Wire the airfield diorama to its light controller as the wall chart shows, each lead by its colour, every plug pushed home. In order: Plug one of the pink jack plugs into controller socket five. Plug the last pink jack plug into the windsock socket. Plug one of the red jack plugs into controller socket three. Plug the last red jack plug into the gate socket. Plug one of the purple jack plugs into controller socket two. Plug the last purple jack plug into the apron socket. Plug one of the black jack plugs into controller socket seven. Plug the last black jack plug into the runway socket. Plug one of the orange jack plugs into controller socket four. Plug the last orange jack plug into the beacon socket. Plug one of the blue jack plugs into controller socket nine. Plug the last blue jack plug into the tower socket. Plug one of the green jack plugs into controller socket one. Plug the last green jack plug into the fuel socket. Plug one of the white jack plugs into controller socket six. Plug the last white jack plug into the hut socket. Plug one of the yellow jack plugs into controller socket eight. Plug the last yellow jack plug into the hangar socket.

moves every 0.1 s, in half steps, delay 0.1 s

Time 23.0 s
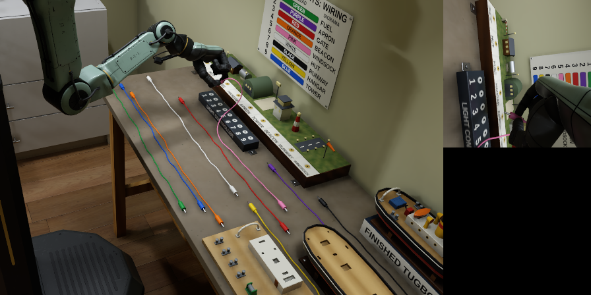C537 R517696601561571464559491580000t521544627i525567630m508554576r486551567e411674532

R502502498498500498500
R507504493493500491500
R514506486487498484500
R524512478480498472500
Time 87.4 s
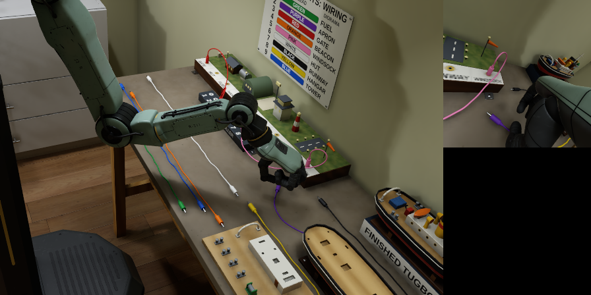C537 R558715506504600499596496473009t522536629i523577630m508552590r487548580e446689523

R501500508500504500500
R500500502
hold
hold
R501512504
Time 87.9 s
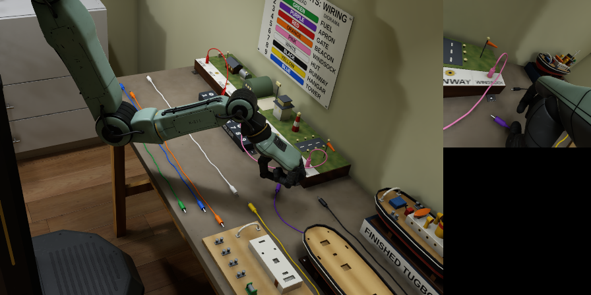C537 R558715508504600499595496470009t522536629i523577630m508552590r487548580e446689524

R504526511500502502500
R504536513
R504540511
R503540507
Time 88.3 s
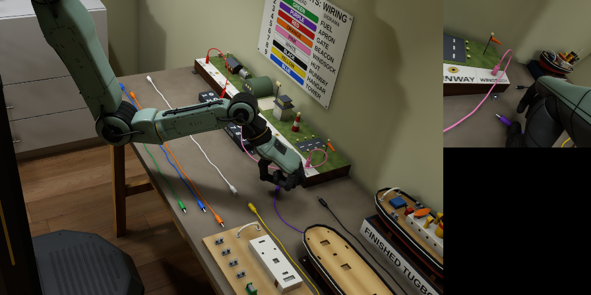C537 R559720509503600499595497470009t522536629i523577630m508552590r487548580e446690525

R501530504
R500520502
R500512500
hold
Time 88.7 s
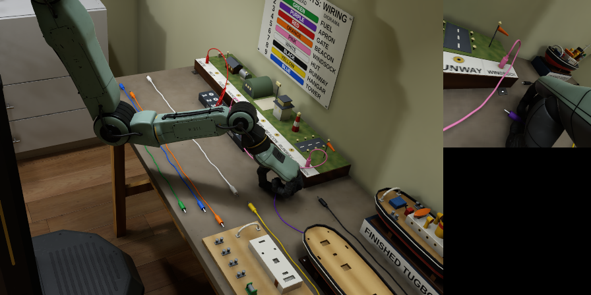C537 R559727510503600499595497470009t522536629i523577630m508552590r487548580e444690525

hold
Rt500502500i501497500
Rt500504500i501496500
Ri501496500
Ri500496501
